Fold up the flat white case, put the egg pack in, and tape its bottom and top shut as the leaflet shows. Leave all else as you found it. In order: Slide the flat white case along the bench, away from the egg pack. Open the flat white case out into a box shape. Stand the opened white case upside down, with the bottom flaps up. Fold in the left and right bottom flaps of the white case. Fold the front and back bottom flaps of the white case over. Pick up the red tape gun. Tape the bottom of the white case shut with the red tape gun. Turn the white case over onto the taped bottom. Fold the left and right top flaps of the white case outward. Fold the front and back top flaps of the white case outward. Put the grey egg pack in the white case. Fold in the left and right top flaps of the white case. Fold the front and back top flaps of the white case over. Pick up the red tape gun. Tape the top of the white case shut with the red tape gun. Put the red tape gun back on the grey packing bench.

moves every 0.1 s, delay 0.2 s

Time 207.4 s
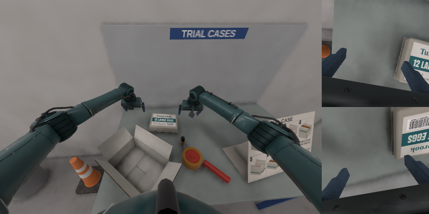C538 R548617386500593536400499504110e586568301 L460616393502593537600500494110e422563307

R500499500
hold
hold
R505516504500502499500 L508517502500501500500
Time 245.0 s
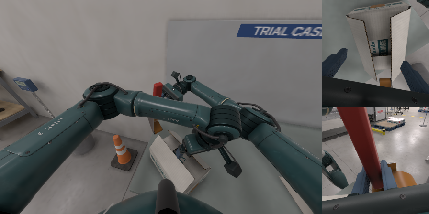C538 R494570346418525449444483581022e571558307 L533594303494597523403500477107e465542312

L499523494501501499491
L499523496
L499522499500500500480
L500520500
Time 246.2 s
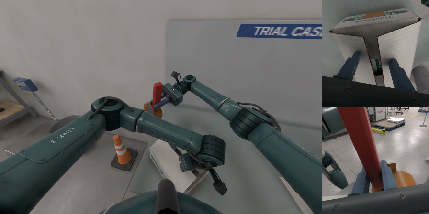C538 R494570346418525449444483581022e571558307 L533616301495597524402500478055e465553311

L500511500
hold
L499505500500500500503
L499504500500500500503
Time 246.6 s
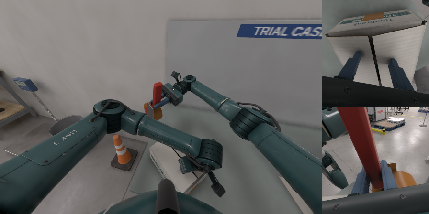C538 R494570346418525449444483581022e571558307 L533620301495597524403500478055e466554311

L499503500500500500497
hold
hold
L499503500
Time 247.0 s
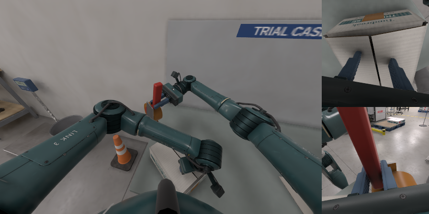C538 R494570346418525449444483581022e571558307 L533620301495597524402501478055e465554311

L499504500
L499505500
hold
L499504500
L499505500
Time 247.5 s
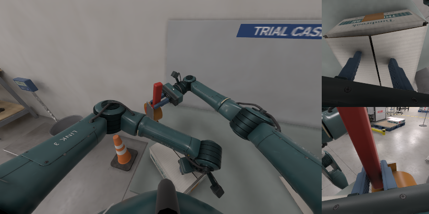C538 R494570346418525449444483581022e571558307 L533621301495597524402501478054e465555311

hold
hold
L499504500
hold
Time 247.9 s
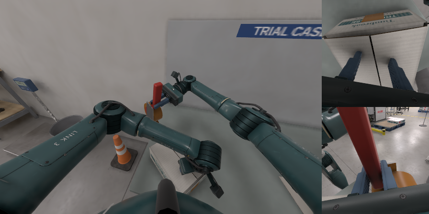C538 R494570346418525449444483581022e571558307 L533621301496597524402501478054e465555311

hold
hold
R500522500498499498500
R501543498496499497500e488512498 L499505500
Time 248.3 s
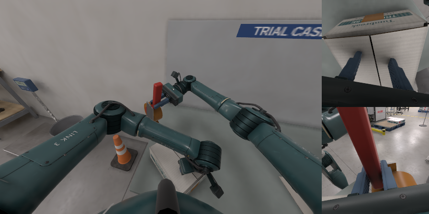C538 R494570346418525449444483581022e571558307 L533621301496597524402501478054e465555311

R504546492496500497500e500518496 L499505500499499501500
R508533488e514518494
R510517488500500499500e518512494 L499504500
R508505491 L499505500
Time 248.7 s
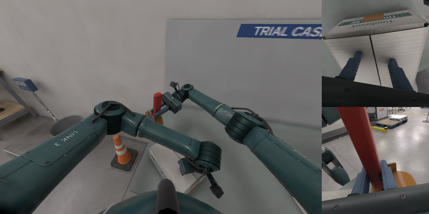C538 R495586344419526447443489581022e571565305 L533622301495597524402500478054e466555310

R506499493
R505499493
R504499495 L499505500
hold
